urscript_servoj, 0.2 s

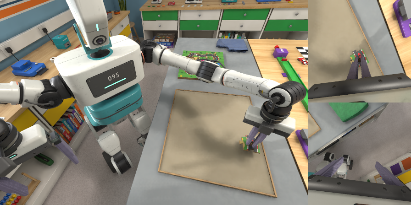R joints -7 126 27 116 130 -89 36, 341 -319 195, 0 0 -100, 0 -100 0, 128. L joints 81 23 -47 45 -126 110 123, 623 309 58, 0 1 -100, 93 36 0, 10. Torso joints 195. Base. Camera 670 -147 628, -60 37 -71, 59 80 -8
servoj([-0.1210, 2.2063, 0.4770, 2.0200, 2.2703, -1.5488, 0.6370]) # right
rq_move(0) # right
servoj([1.4109, 0.4098, -0.8260, 0.7844, -2.1929, 1.9124, 2.1399]) # left
rq_move(235) # left
set_torso([0.195])
set_base([0.000, 0.000, 0.0000])

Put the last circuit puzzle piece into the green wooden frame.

servoj([-0.1196, 2.2074, 0.4783, 2.0186, 2.2721, -1.5508, 0.6368]) # right
servoj([1.3877, 0.5484, -0.8657, 0.9804, -2.0780, 1.9613, 2.0310]) # left
rq_move(254) # left
set_torso([0.194])
